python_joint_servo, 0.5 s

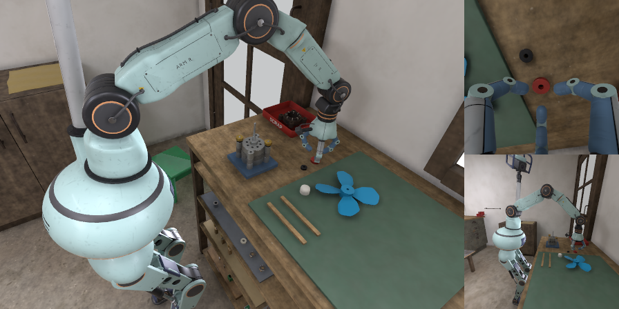R joints 13 50 77 2 46 -58, 570 -140 32, 0 0 -100, 72 69 0, 42, tips 0 -30 133, 25 15 132, -24 14 132. Torso joints 282. Base. Camera -101 -642 666, 42 65 -63, 85 -53 1
arm.servo_j([0.231, 0.879, 1.336, 0.038, 0.805, -1.021])
arm.gripper.move(0.042)
arm.move_thumb(0.000, -0.030, 0.133)
arm.move_index(0.025, 0.015, 0.132)
arm.move_middle(-0.024, 0.014, 0.132)
torso.move(0.282)
base.move(0.000, 0.000, 0.000)

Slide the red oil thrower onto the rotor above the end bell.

arm.servo_j([0.231, 0.878, 1.337, 0.037, 0.802, -1.021])
arm.gripper.move(0.044)
arm.move_index(0.026, 0.015, 0.132)
arm.move_middle(-0.026, 0.015, 0.133)
